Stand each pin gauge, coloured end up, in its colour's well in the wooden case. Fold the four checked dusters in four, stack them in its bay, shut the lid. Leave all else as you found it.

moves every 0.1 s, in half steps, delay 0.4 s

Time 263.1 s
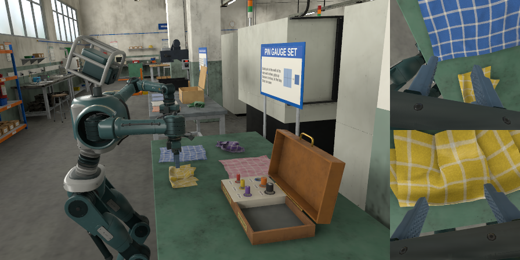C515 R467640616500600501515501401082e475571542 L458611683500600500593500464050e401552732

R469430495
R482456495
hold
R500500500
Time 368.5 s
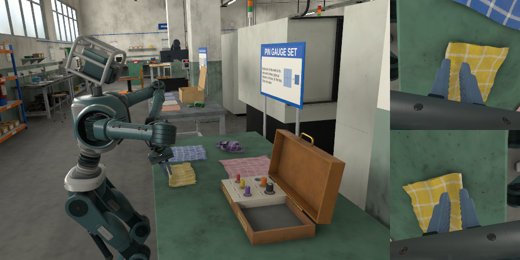C515 R461645586526597504405526484015e467574514 L452645645526597504595474514015e440557709

R500480517495474503500 L510480518502520506500
R502474520495466503500 L513476522502526506500
R499474520495464503500 L513476522502528506500
R499474520495464503500 L513474522505528507500
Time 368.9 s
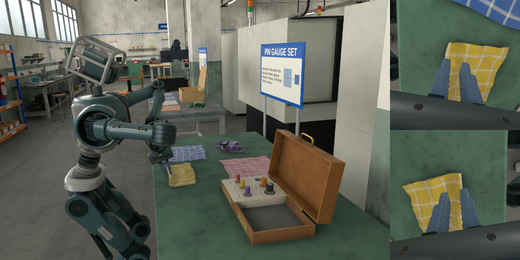C515 R461645587525597505405526480025e468574515 L452644645526597503596474512015e439557710

R499476520495466503500 L514474524505528507500e467474518
R500476522495466503500 L512476524502528506500e465482520
R499474520493464505500 L512476524502528506500e465498527
R499474520493464505500 L513474522505528507500e472510527
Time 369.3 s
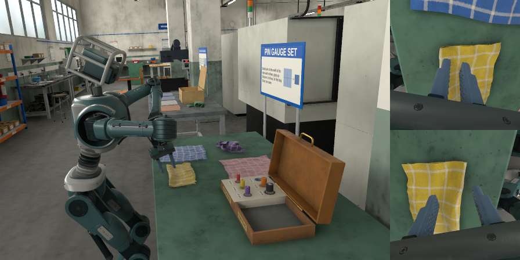C515 R461639591521598507413522456050e468569517 L455639650522598500597478492015e431552716

R499476520495466503500 L513474522505528507500
R499476520495466503500 L512476524503526508500
R501474519495466503500 L513474525502526506500
R501474519495466503500 L513474525503528505500
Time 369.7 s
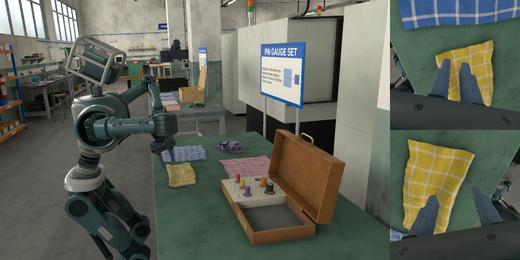C515 R461634596516598507427517434050e469565520 L458634655518598498594483472015e424551721

R499474520495464503500e503480518 L513474522503528505500
R499474520495464503500 L513476522503528508500
R499476520493466505500 L512476524503528508500
R501476519493466505500 L512474524503528505500
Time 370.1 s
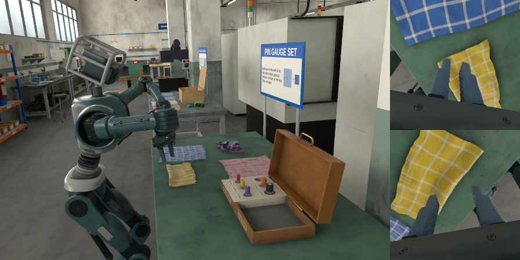C515 R461628600512599508445513418050e470562523 L461628660513599497587487453015e419551725

R500474517495466503500 L514474524503528505500
R498474518495464503500 L513474525505526507500
R501474519495464503500 L512476524503526508500
R501476519495466503500 L512474524502528506500
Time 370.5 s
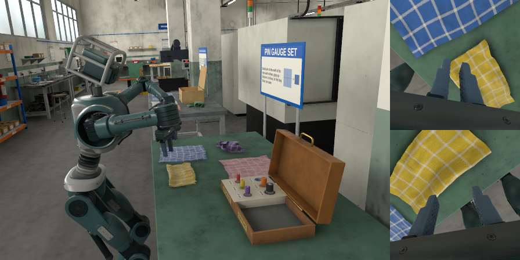C515 R461623604507600506468508406050e471559528 L463623665508600497577492436015e416550726

R501474519495466503500 L514474524503528505500
R498474518495466503500 L514474524503528505500
R500476517495468503500 L513476522502526506500e499490496
R501486512497480502500 L508486514502516503500
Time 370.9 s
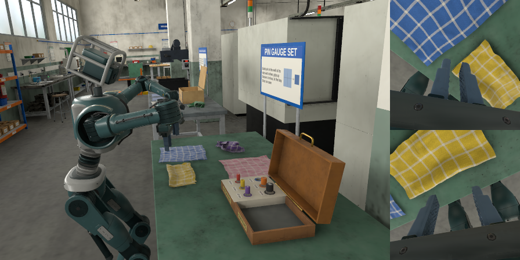C515 R461617608503600503493504400050e471557532 L466618670504600498563496422015e415550727

R501496504498492501500
R500500500 L500500500
hold
R502506496
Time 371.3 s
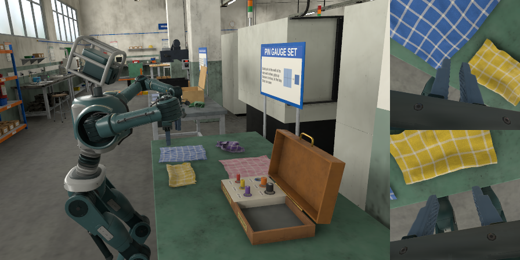C515 R461613611500600500514500401050e472556537 L469613674500600500548500412015e415548726

R515534480e500512476
R530564462503498500500
R537580452
R537584452503498500500
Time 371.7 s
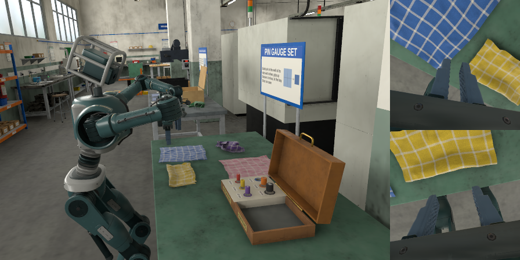C515 R461613611500600500515500401050e472556537 L469613675500600500548500412015e415548726

R538584454502498499500
R537582452502498499500
R537582452502498499500
R535578456503498500500
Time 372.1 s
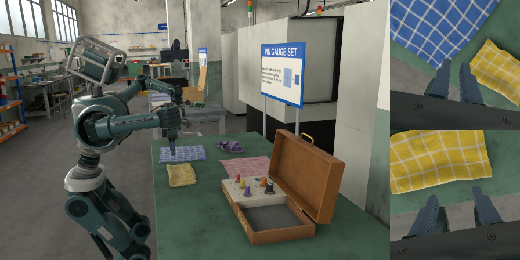C515 R468629602499600502516502401050e471564527 L469613674500600500548500412015e415548726

R522560472
R508542490e499512498
R500532500e502510506
R501530502e502514506
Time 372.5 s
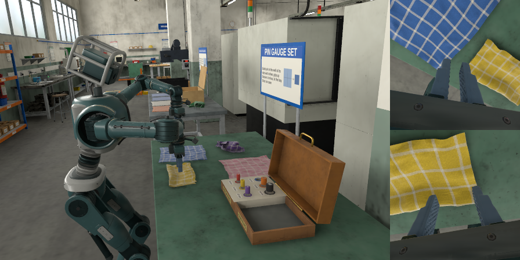C515 R475646592499600503518503402050e469574518 L469613674500600500548500412015e415548726

R500532500
R500530500
R500518500
hold
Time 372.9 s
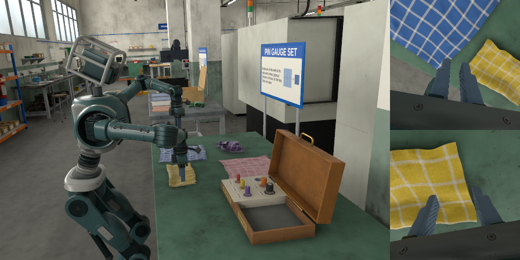C515 R476654591499600503518504402050e469577518 L469613675500600500548500412015e415548726

hold
hold
R500500503
R500504503
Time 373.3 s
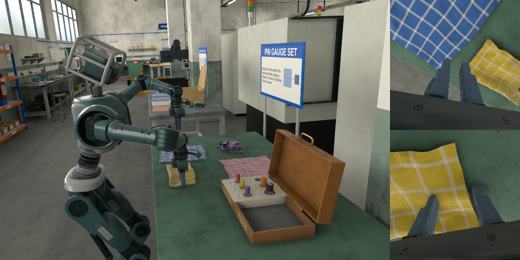C515 R476658590499600503518503402050e469580518 L469613674500600500548500412015e415548726

R500506500
R500508500
R500508500
R500506500
R500508500
hold
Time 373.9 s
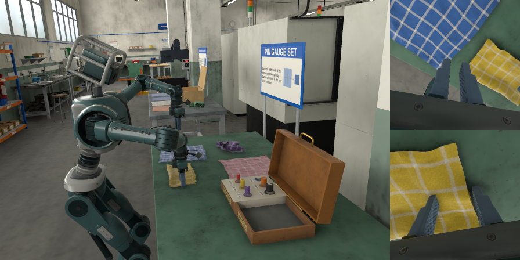C515 R476659591499600503518503402050e469580518 L469613674500600500548500412015e415548726

hold
hold
R500506500502500499460
R500506500502500499460
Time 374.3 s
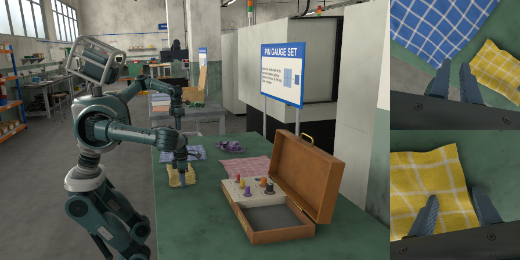C515 R476660591500600503518503402050e469580519 L469613674500600500548500412015e415548726

R500506500501500502460
R500506500501500502490
R500506497500500500490
R499506498500500500490
R499506498498500501490
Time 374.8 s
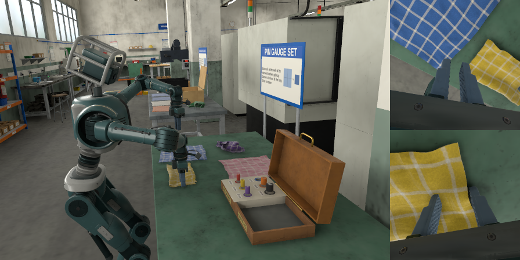C515 R476660591500600503518503402033e469580519 L469613674500600500548500412015e415548726

R499506498498500501490
R499508498500500500490 L500500500
R499508496499500498491
R499506496497500500492
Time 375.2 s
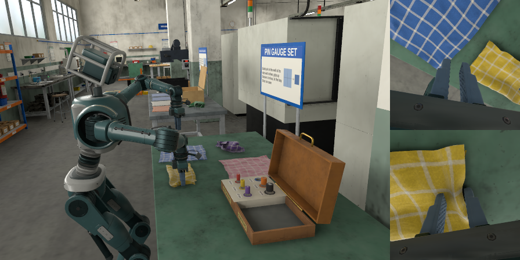C515 R476660591500600504518504402027e469580519 L469613674500600500548500412015e415548726

R499508496498500501494
R500508497498500501495
hold
R499506498
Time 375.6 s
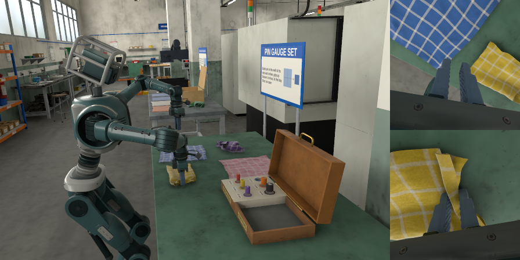C515 R476659591500600504518504402011e469580518 L469613674500600500548500412015e415548726

hold
hold
hold
hold
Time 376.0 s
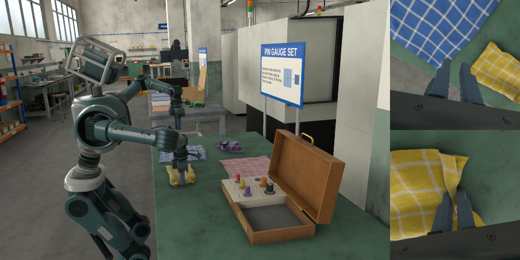C515 R476659591500600504518504402007e469580518 L469613674500600500548500412015e415548726

R500504497
R500500497
R500498500
R501494502
R499482506
R499470508497500500500
R498466511496502501500
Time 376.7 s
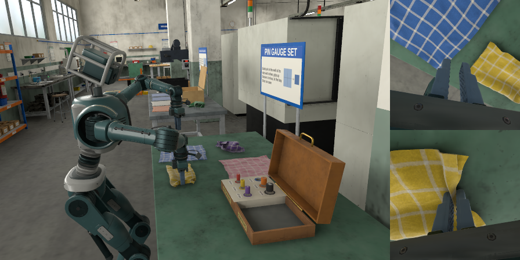C515 R476659591499600503518503402006e469580518 L469613674500600500548500412015e415548726

R498466511496502501500
R498464511497502500500
R496466512497500500500
R497480507497500500500
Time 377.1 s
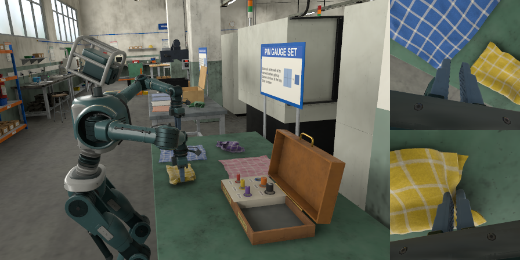C515 R476654592499600502518502402006e470578520 L469613674500600500548500412015e415548726

R500494503
hold
hold
R500496500 L500500500498502501540
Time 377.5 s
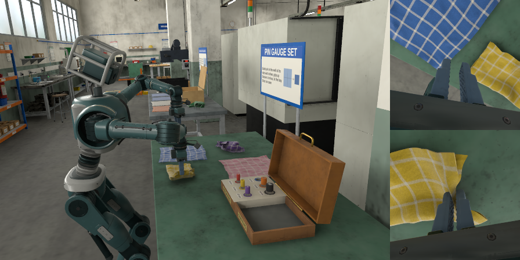C515 R476648594500600500517500401006e471574522 L469613675500600500548500412015e415548726

R499476508 L501498494498506501540
R498454514 L503498490500512500540
R497444519 L502496489502516499540
R497442519500502500500 L502496489500516500540
R497442519 L502496489500516500540
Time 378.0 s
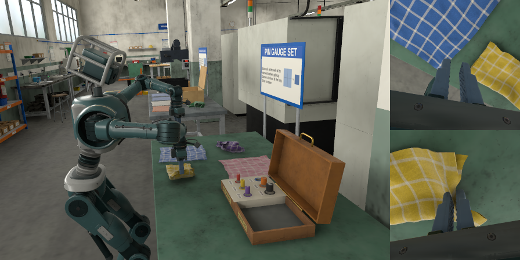C515 R476647595500600500517500401006e471573523 L469613674500600500547500412023e415548726

R497442519 L502496489500516500540
R497444519 L502496489500516500540
R498442518e500464517 L502496489500516500538
R498442518 L504496488500516500500
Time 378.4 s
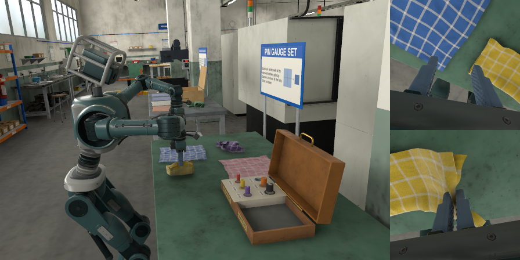C515 R475635599500600500516500401006e471568525 L469612672500600500537500407059e417548725

R497442519 L502496486500516500500
R497444519500502500500 L501496487498514501500
R499444516 L502496489500514500500
R504448492 L503498490501514494500
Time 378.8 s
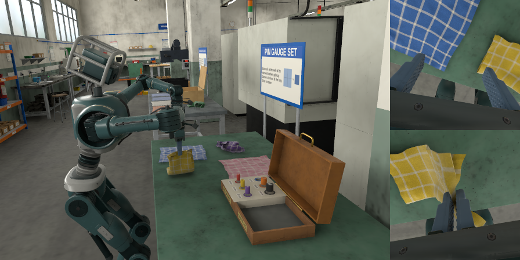C515 R475622603500600500516500401006e471561529 L470611670500600500526500403095e418547724

R511452468 L505500489500514490500
R515454455 L505502489499514488500
R514456454 L508502490500514486500
R515456455 L506502491500514486500
